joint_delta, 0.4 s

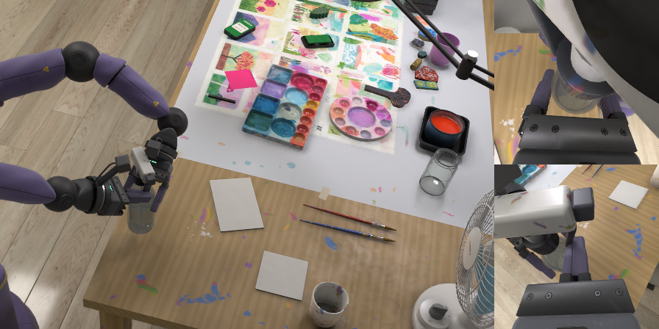R joints 136 -18 -143 76 -48 -11 -159, 470 207 171, 50 75 -43, 83 -56 0, 0. L joints -52 133 21 64 16 74 66, 448 227 120, 15 -85 -51, -99 -16 -2, 56. Torso joints 257. Camera 928 -464 1180, -24 63 -74, 86 49 13

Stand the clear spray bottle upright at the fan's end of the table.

R433565567462400560485501 L499515497494501498520490
